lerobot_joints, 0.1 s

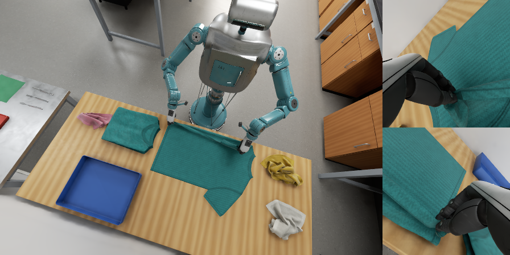R joints 23 36 -27 106 21 -71 32, 505 -264 856, 0 0 -100, 100 0 0, 0, tips 14 39 125, 22 50 126, 4 50 125. L joints 56 41 -57 95 39 -73 46, 564 236 921, -6 0 -100, -100 -1 6, 0, tips 15 -39 126, 20 -54 126, 6 -52 126. Torso joints 344. Base. Camera 906 -73 1887, -37 -4 -93, -29 95 7
{"right_j1.pos": 22.9, "right_j2.pos": 35.8, "right_j3.pos": -26.6, "right_j4.pos": 105.5, "right_j5.pos": 21.3, "right_j6.pos": -71.2, "right_j7.pos": 32.3, "right_grip.pos": 0, "right_thumb_x.pos": 14.1, "right_thumb_y.pos": 39.0, "right_thumb_z.pos": 125.4, "right_index_x.pos": 22.4, "right_index_y.pos": 50.3, "right_index_z.pos": 125.7, "right_middle_x.pos": 4.4, "right_middle_y.pos": 50.5, "right_middle_z.pos": 125.4, "left_j1.pos": 56.5, "left_j2.pos": 41.4, "left_j3.pos": -56.6, "left_j4.pos": 94.9, "left_j5.pos": 38.7, "left_j6.pos": -72.9, "left_j7.pos": 45.8, "left_grip.pos": 0, "left_thumb_x.pos": 15.0, "left_thumb_y.pos": -39.5, "left_thumb_z.pos": 125.7, "left_index_x.pos": 20.3, "left_index_y.pos": -53.6, "left_index_z.pos": 126.3, "left_middle_x.pos": 5.7, "left_middle_y.pos": -52.4, "left_middle_z.pos": 125.8, "t1.pos": 344.2, "forward.pos": 0.0, "left.pos": 0.0, "turn_left.pos": 0.0}

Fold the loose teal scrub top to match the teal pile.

{"right_j1.pos": 23.7, "right_j2.pos": 35.0, "right_j3.pos": -27.0, "right_j4.pos": 103.3, "right_j5.pos": 21.0, "right_j6.pos": -70.0, "right_j7.pos": 31.6, "right_grip.pos": 0, "right_thumb_x.pos": 18.4, "right_thumb_y.pos": 70.9, "right_thumb_z.pos": 110.9, "right_index_x.pos": 18.6, "right_index_y.pos": 31.0, "right_index_z.pos": 116.4, "right_middle_x.pos": 4.9, "right_middle_y.pos": 42.2, "right_middle_z.pos": 121.1, "left_j1.pos": 56.5, "left_j2.pos": 38.1, "left_j3.pos": -57.1, "left_j4.pos": 87.1, "left_j5.pos": 37.1, "left_j6.pos": -67.8, "left_j7.pos": 43.3, "left_grip.pos": 0, "left_thumb_x.pos": 18.9, "left_thumb_y.pos": -71.7, "left_thumb_z.pos": 110.9, "left_index_x.pos": 19.4, "left_index_y.pos": -32.3, "left_index_z.pos": 116.3, "left_middle_x.pos": 5.2, "left_middle_y.pos": -41.9, "left_middle_z.pos": 120.0, "t1.pos": 344.1, "forward.pos": 0.0, "left.pos": 0.0, "turn_left.pos": 0.0}
